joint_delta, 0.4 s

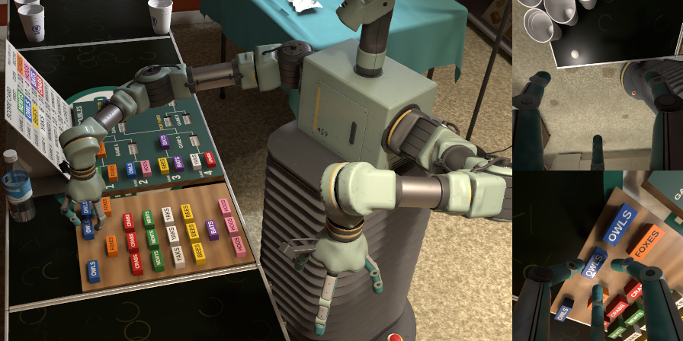R joints 77 39 -78 65 -135 107 15, 605 -339 754, 1 0 -100, -91 41 -1, 46, tips 0 -31 147, 27 16 147, -27 15 147. L joints 131 50 -116 84 -108 123 -102, 496 365 1044, 0 0 -100, 0 -100 0, 142, tips 0 82 147, 71 -41 147, -71 -41 147. Torso joints 243. Base. Camera 1122 836 1928, -52 -57 -63, -76 65 5

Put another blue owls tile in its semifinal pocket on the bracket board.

R484493502486500482502493t500505500i496498500m505497500 L500500500499500500500500 B500500500
